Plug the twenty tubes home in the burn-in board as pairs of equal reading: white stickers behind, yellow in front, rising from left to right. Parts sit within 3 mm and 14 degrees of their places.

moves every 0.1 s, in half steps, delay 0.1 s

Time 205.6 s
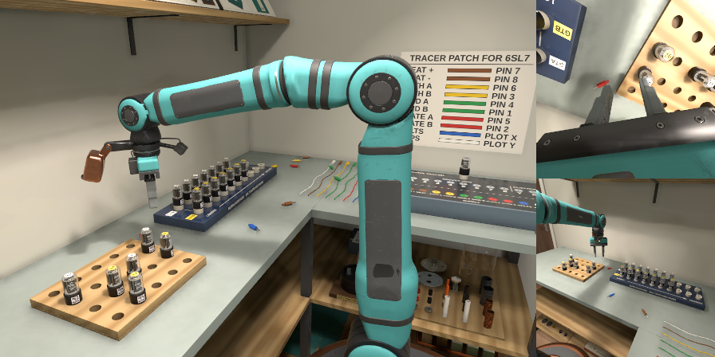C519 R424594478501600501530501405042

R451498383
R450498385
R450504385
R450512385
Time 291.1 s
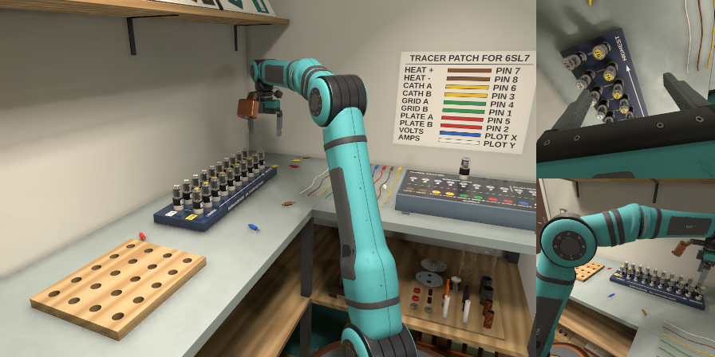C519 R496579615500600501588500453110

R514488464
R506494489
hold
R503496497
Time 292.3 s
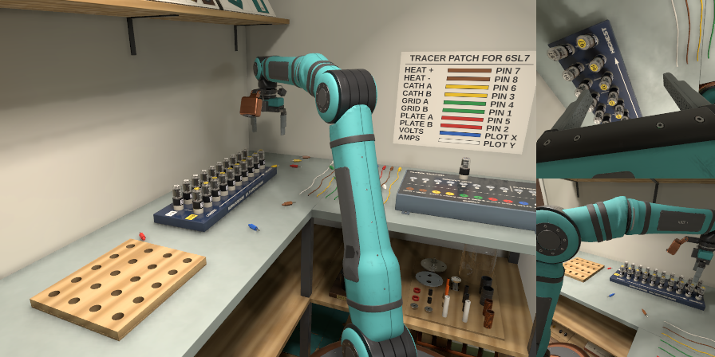C519 R499577608500600500588500453110

done
